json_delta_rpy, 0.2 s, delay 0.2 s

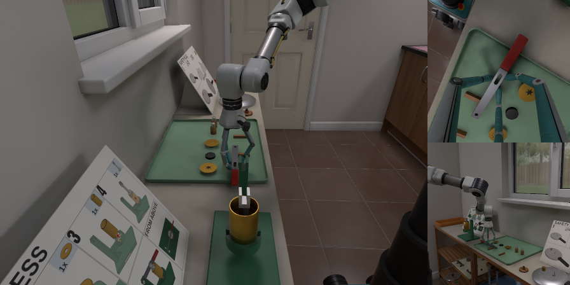R 488 -281 24, -1 2 -100, 100 -8 -1, 30, tips 0 -21 200, 19 11 199, -19 11 199. Base. Camera 535 448 525, 2 -87 -50, -100 0 -4

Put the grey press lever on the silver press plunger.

{"arm": {"grip": 0.00, "thumb": {"thumb_x": 0.0, "thumb_y": 12.0, "thumb_z": -4.5}, "index": {"index_x": -14.9, "index_y": -8.1, "index_z": -6.4}, "middle": {"middle_x": 15.0, "middle_y": -8.0, "middle_z": -6.4}}}
